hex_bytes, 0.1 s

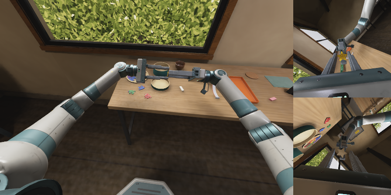R 132 402 541, -99 -1 11, -7 -74 -67, 60. L 111 397 541, 99 1 -11, -9 67 -74, 43. Camera 572, 0 74 67, 100 0 0

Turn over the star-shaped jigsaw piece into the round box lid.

7FB80A73480080080088E7CF7EB7D97717B6844BE1
